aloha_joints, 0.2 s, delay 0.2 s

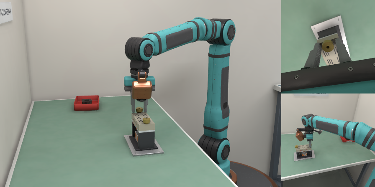R joints -39 -5 102 0 82 -50, 492 343 981, 1 0 -100, -100 3 -1, 35. Camera 649 1530 1359, -13 -96 -26, -99 14 0
[-0.673, -0.081, 1.788, -0.004, 1.426, -0.868, 0.32]

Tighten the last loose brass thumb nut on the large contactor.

[-0.671, -0.080, 1.786, 0.003, 1.428, -1.941, 0.32]
